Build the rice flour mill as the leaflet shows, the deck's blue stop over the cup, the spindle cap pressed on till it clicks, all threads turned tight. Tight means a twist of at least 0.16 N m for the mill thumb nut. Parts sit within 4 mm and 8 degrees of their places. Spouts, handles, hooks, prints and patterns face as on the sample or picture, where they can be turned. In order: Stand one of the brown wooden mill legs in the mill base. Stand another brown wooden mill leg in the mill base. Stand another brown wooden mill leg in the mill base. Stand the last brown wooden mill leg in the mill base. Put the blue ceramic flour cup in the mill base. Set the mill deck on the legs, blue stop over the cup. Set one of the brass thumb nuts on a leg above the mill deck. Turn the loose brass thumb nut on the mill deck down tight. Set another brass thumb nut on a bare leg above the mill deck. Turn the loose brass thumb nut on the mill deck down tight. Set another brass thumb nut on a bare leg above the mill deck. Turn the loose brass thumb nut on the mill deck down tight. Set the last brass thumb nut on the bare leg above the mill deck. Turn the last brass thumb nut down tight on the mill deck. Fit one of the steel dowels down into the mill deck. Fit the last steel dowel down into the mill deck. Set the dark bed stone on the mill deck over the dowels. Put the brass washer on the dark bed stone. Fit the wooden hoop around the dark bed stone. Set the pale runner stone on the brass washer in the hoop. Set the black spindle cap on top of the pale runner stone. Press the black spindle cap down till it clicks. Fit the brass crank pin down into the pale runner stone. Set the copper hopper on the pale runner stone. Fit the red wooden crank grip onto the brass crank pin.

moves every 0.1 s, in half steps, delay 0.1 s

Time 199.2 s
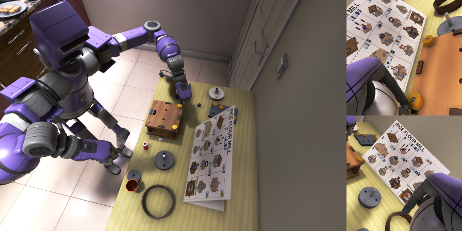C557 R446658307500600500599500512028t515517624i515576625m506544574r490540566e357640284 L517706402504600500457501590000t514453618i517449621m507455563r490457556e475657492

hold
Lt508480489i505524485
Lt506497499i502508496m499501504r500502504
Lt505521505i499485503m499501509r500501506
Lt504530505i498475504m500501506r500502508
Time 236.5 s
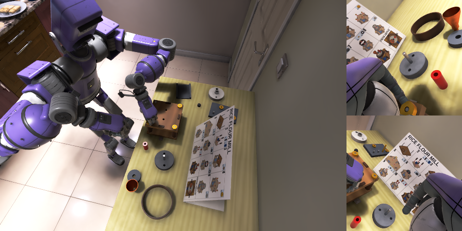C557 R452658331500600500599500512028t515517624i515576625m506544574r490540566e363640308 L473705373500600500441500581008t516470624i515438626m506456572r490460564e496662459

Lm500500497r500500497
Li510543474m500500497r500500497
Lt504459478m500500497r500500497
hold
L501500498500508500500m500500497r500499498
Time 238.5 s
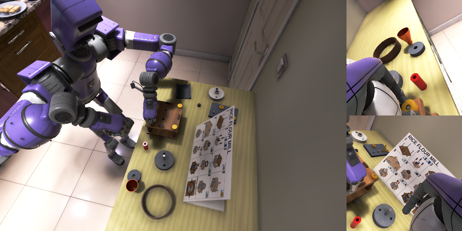C557 R452658331500600500599500512028t515517624i515576625m506544574r490540566e363640308 L474705373500600500503500600008t523468624i515437625m507455563r490457556e496661469

hold
hold
L494500498
L499498504500500500500t510485492i508538477
Lt510487493
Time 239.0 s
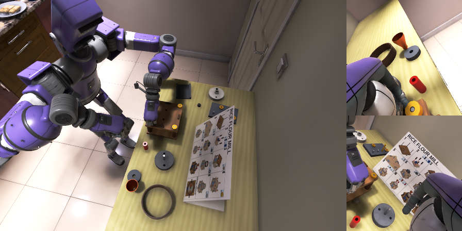C557 R452658330499600500599500512028t515517624i515576625m506544574r490540566e363640308 L475705371500600499508501600000t509443613i517446623m507454562r490457556e496661468

Lt510486492
Lt510484491i508537476
hold
Lt510483490
Lt510482489i508538475
L499500502500500500500t510483488i509538475
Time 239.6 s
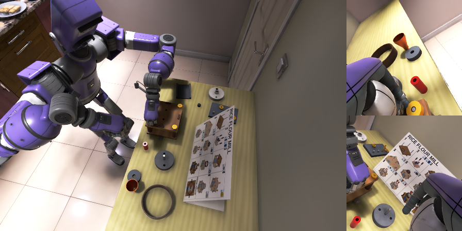C557 R452658331500600500599500512028t515517624i515576625m506544574r490540566e363640308 L476705371500600498507502600000t509444615i517446624m507454563r490457556e496662469

hold
L498498506i509536476
Lt509483487i509534477
hold
Lt508489491i509528483m500501501r500501501
Lt505509502i504506498m500502506r500502505
Lt500530506i501481505m499502509r500502508
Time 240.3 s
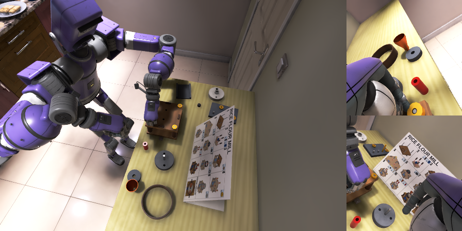C557 R452658331500600500599500512028t515517624i515576625m506544574r490540566e363640308 L476705370500600498508502600000t508445614i517450623m507454562r490457556e496662468

Lt499535506i500474505m499501509r500500507
Lt502527505i497475502m500500506r500501505
Lt505515502i498489499r500501503
Lt504504502i498499499
Lt502500501i499502499
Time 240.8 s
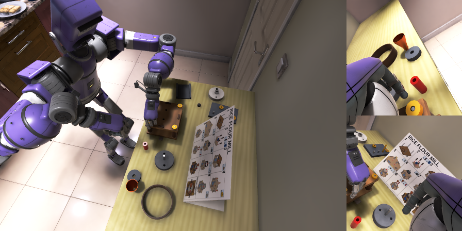C557 R452658331500600500599500512028t515517624i515576625m506544574r490540566e363640308 L476705371500600498507502600029t513483622i517422628m506456574r490460566e496662469

Lt501499501i499502499
Lt501499501
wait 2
L495502504t501499501i499501499
L484502509503502499500
L483502511504502501500
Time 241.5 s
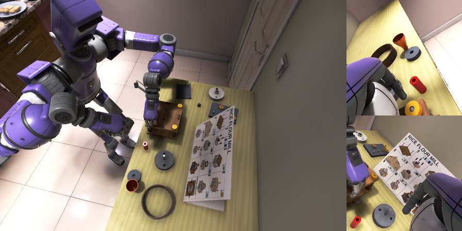C557 R452658331500600500599500512028t515517624i515576625m506544574r490540566e363640308 L475705372500600499507501600026t515482624i515426626m506456574r490460566e496662469

L491498503
L497498501
hold
hold
L500494500
L500488500
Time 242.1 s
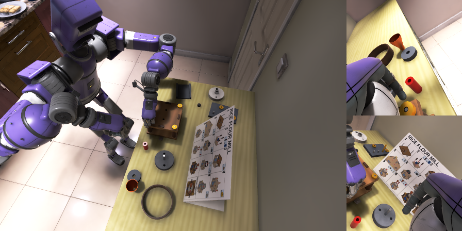C557 R452658331500600500599500512028t515517624i515576625m506544574r490540566e363640308 L473705373500600500508500600025t515481624i515426626m507456574r490460566e496661468

L500484500
L500486500500498500500
L500490500500488500500
L500496500500478500500
L500500500500470500500
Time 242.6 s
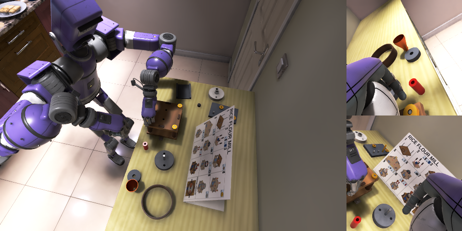C557 R452658331500600500599500512028t515517624i515576625m506544574r490540566e363640308 L473702373500600500502500600025t515481624i515426626m507456574r490460566e497660468

L500500500500466500500
L500500500500464500500
L500500500500462500500
L500500500500462500500e499494480
L500500500500464500500
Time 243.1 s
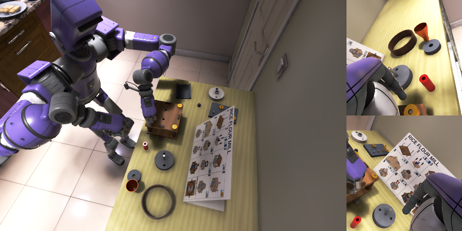C557 R452658331500600500599500512028t515517624i515576625m506544574r490540566e363640308 L473702373500600500470500595025t515481624i515426626m507456574r490460566e497660466

L500500500501466498500
L500500500500466500500
L500500500500472500500
L500500500500480500500
hold
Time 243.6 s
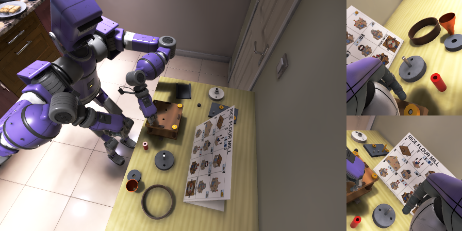C557 R452658331500600500599500512028t515517624i515576625m506544574r490540566e363639308 L473702373500600500443500582025t515481624i515426626m507456574r490460566e496660460

L500500500500496500500
hold
hold
L500510500501502498500
L500518500
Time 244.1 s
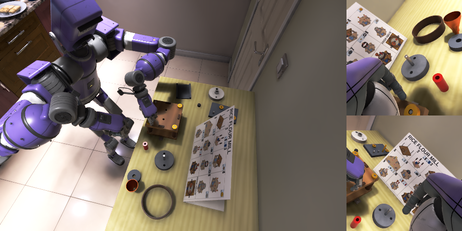C557 R452658331500600500599500512028t515517624i515576625m506544574r490540566e363639308 L473702373500600500442500581025t515481624i515426626m507456574r490460566e496660459

L500520500
L501514498
hold
L500502500
hold
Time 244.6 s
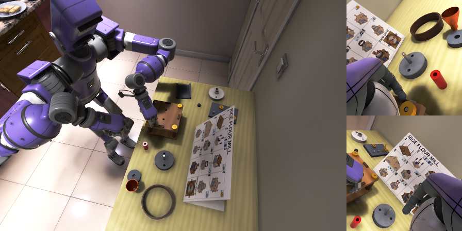C557 R452658331500600500599500512028t515517624i515576625m506544574r490540566e363640308 L473705373500600500442500582025t515481624i515426626m507456574r490460566e496662459

hold
Lt500498500i500504500
Lt500496500i500506500
Lt500496500i500506500
Lt500496500i500507500
Lt500496500i500507499
Lt500496500i501508499
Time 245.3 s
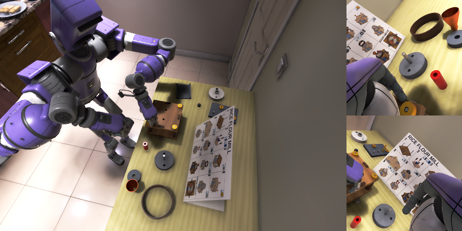C557 R452658331500600500599500512028t515517624i515576625m506544574r490540566e363639308 L473705373501600500442500582019t515477624i515430626m507456574r490460566e496662459

Lt500496500i501507500
Lt500496500
Lt500496500i500499500
Lt500493498i501511497
Lt502476492i504527489m500500497r500500498
Lt504462482i508540478r500500497
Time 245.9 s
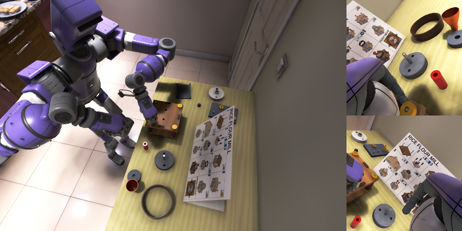C557 R452658331500600500599500512028t515517624i515576625m506544574r490540566e363640308 L473705373501600500442500582010t515471624i516437626m507456574r490460566e496662460

Lt505458478i504542473m500500497r500500497
Lt506458478i500542474m500500497r500500497
Li506542474m500500497r500500497
Lt510459478m500500497r500500497
Lm500500497r500500497
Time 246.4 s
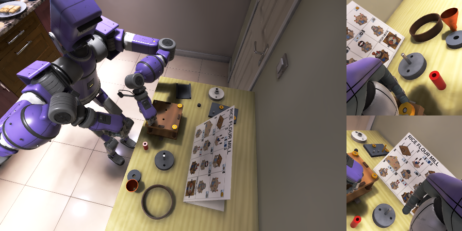C557 R452658331500600500599500512028t515517624i515576625m506544574r490540566e363639308 L473705372500600500443500582007t512469624i517438625m507456568r490460561e496662459

L503502502500502500500
L505502503500516500500m500500497r500499498
L505502503503528499500e505490525
L506502502503536499500
L504502501500538500500t508460479i509543475m500499498r500499499
